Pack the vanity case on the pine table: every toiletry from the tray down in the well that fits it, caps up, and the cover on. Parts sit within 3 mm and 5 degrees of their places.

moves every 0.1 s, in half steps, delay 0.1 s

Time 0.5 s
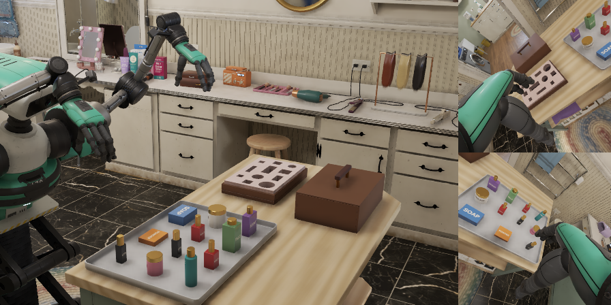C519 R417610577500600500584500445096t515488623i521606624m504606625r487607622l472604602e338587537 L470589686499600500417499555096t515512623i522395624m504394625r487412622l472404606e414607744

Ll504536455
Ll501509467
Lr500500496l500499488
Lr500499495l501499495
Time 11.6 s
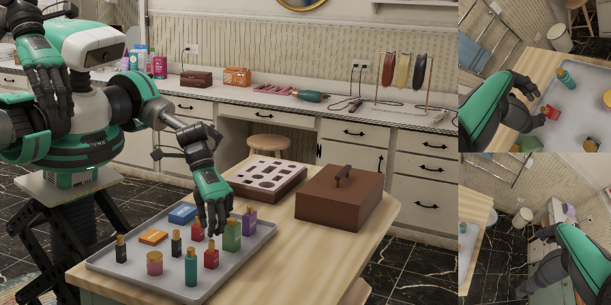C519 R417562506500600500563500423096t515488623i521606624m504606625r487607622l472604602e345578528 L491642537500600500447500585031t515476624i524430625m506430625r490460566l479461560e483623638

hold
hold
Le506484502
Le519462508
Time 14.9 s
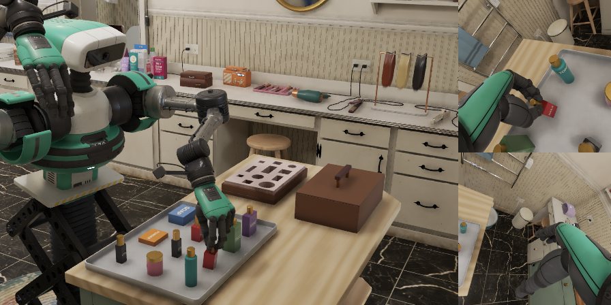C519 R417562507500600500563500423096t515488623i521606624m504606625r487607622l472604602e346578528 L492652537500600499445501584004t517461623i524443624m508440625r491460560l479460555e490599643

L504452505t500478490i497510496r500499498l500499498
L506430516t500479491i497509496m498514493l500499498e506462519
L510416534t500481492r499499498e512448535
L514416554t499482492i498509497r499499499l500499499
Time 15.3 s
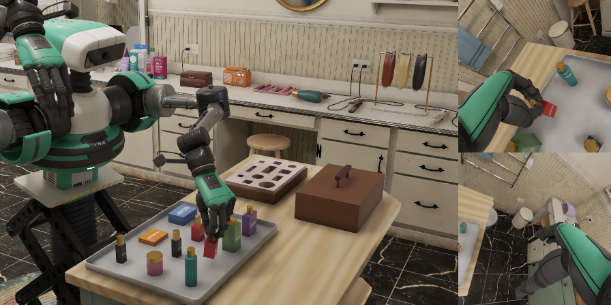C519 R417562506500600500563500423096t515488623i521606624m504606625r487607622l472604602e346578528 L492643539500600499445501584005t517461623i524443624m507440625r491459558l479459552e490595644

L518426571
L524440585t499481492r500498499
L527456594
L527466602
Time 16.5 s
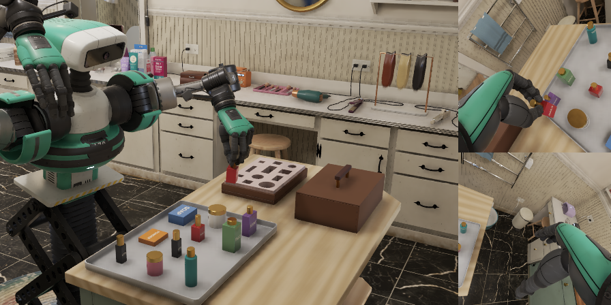C519 R417562507500600500563500423096t515488623i521606624m504606625r487607622l472604602e345578528 L505620596500600498445502584005t517462623i524443624m507441625r490457556l478458551e497590700

L528518607t498482492i498507497m499513494
L528522607
L526528606t498483493
L527532604t499481492i498508497
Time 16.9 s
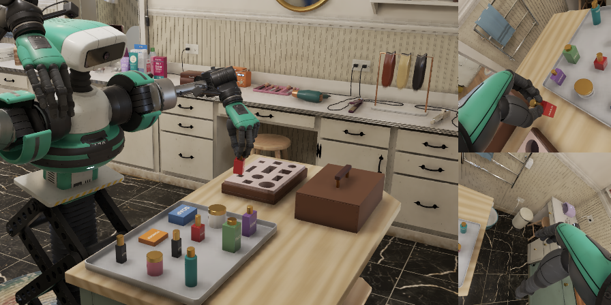C519 R417562507500600500563500423096t515488623i521606624m504606625r487607622l472604602e345578528 L510622618500600498445502584005t516462623i523443624m506441625r490457556l478458551e489596721

L527538602i498509497m499514493
L526544596
L520554583
L517558566e447522541
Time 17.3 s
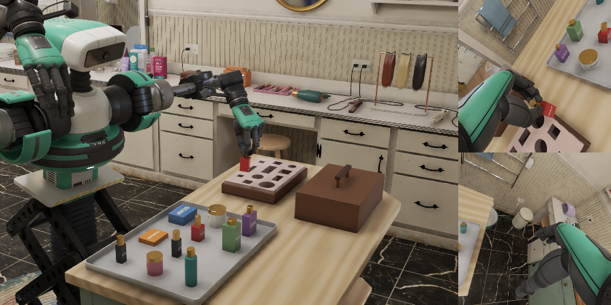C519 R417562507500600500563500423096t515488623i521606624m504606625r487607622l472604602e345578528 L514629639500600499445501584004t516461623i523443625m505441625r490457556l478458551e475602738

Re500492503 L511552537t499481492e467518523
L505538513
L502518501
Lt498482492i499508496
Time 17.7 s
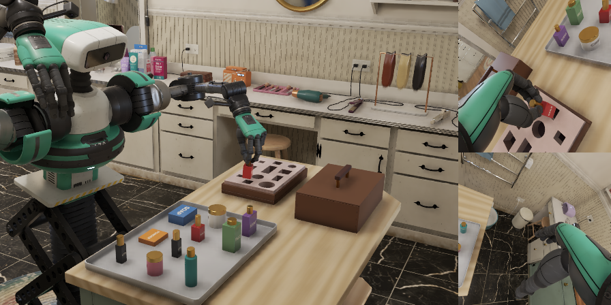C519 R417562507500600500563500423096t515488623i521606624m504606625r487607622l472604602e345578528 L517639648500600498446501584004t516461623i523443625m504441625r490457556l478458551e467605743

R501504498
hold
L504502498500502500500t499481492i498508497
L503504500498508499500t499479491m501514492
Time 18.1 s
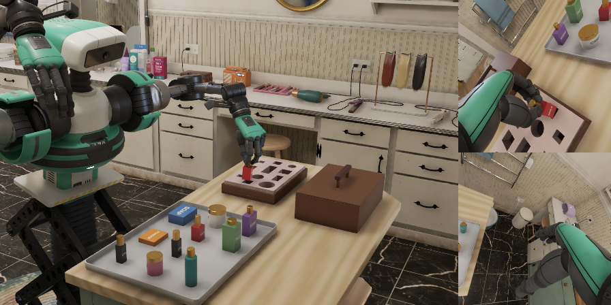C519 R417562507500600500563500423096t515488623i521606624m504606625r487607622l472604602e345578528 L516640648500600499445501584004t515461623i524444624m504441625r490457556l478458551e467606744

L500506500498514496500t499478490i498510496m501516492
L500506500498518496500
L500506500498518496500
L502506501496518495500t499479491i498508497m498515492
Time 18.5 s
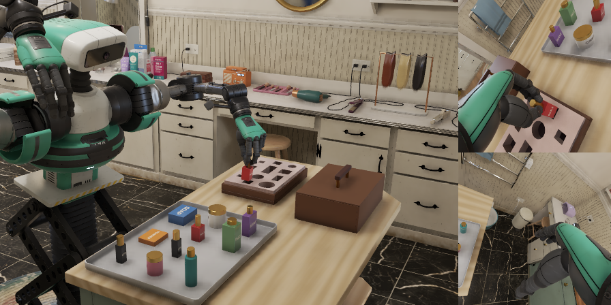C519 R417562507500600500563500423096t515488623i521606624m504606625r487607622l472604602e345578528 L516640648502600498454503589005t515462623i524444624m507441625r490457556l478458551e466606744

L502508501496516495500t499480492i498507498m498515493
L500510500500510497500t499481493m499514493
L500514500t499482493i498506498m500515493
L501518498500502500500t499483493m499513493
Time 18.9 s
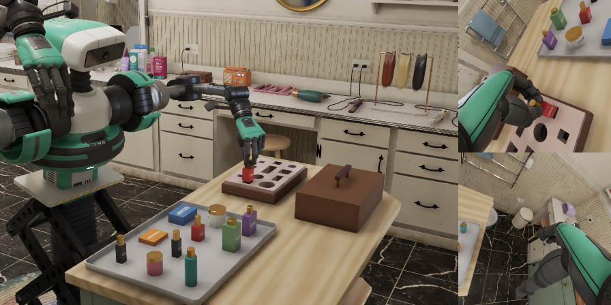C519 R417562507500600500563500423096t515488623i521606624m504606625r487607622l472604602e345578528 L516641649505600496462506593005t515462623i524444624m506441625r490457556l478458551e465606745

L501518498t499484494i498505498m499513494
Lt499486494i498504498m499512494
Lt499486495
hold
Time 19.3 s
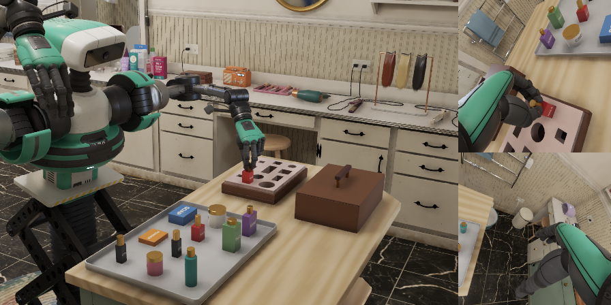C519 R417562507500600500563500423096t515488623i521606624m504606625r487607622l472604602e345578528 L516643649505600495463506593005t515462623i524444624m506441625r490457556l478458551e465606745

Lt500483493i499506498m500514493
L501504498t500481493
L501514498m499514493
L501526498t500482493
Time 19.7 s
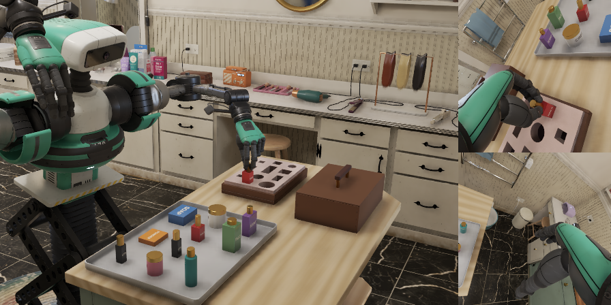C519 R417562507500600500563500423096t515488623i521606624m504606625r487607622l472604602e345578528 L516644649505600495463506593005t515463623i524444624m507441625r490457556l478458551e465606745

L503530500
L503526500t500488495i499504498m500510495
L501518498t500496499i500501500m500503499
L501512498t500501500i500499500m500499500
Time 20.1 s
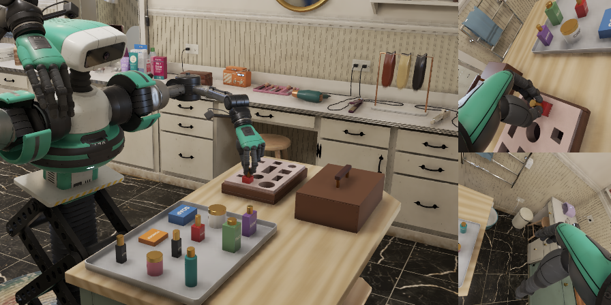C519 R417562507500600500563500423096t515488623i521606624m504606625r487607622l472604602e345578528 L516648649505600496463506593005t515462623i524444624m505441625r490457556l478458551e464606745

Lt500501500i500499500m500499500
Lt500502500i500498500m501498500
Lt500502500i500498500m501498500
Lt500505500i500495500m500496500r500501501l500501501
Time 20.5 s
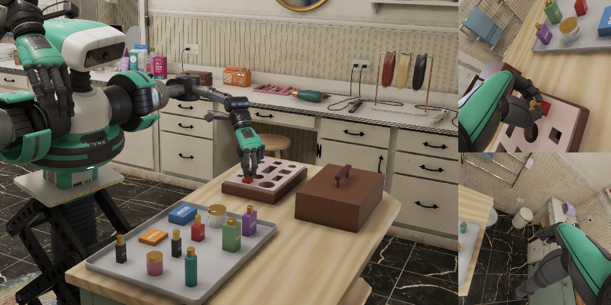C519 R417562507500600500563500423096t515488623i521606624m504606625r487607622l472604602e345578528 L516649649505600495463506593010t515465624i524442625m506439625r490457556l478458551e464606745

L501492498t500505500i500495500r500500503l501502503
L501478496m500498500r500501504l501502505
L493462478500498500500t500502501i500498501r500502507l500501504
L484454457502496501500t500504501i499496501m501498500
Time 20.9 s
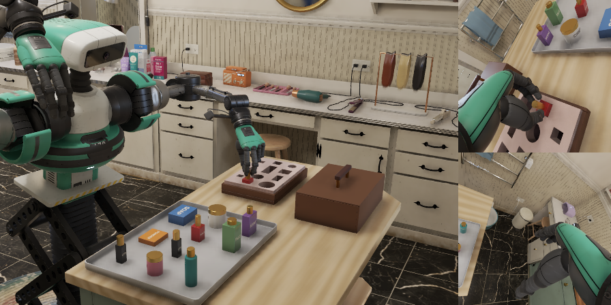C519 R417562507500600500563500423096t515488623i521606624m504606625r487607622l472604602e345578528 L516647649505600495463506593019t515470624i524437625m506435626r490458559l479460554e464606745

L473460427502494504500t500509501i499491501m500492500r500501505l500500502
L465474407502492504500t500514500i500486500m500487500r500500502
L458490395500490503500t500517500i500484500m500484500r500500501l500500502
L458498393500490503500t500515500i500486500m500486500
